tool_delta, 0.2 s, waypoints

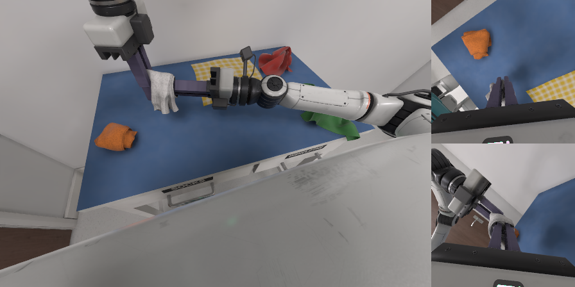R -127 236 311, -100 1 8, 5 85 53, 8. L -163 254 312, 0 100 0, 9 1 100, 8. Base. Head -19 58. Camera 1137, 0 85 53, 100 0 0

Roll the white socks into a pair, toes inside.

R501499500500500500501 L509500500500500499498 B500500500
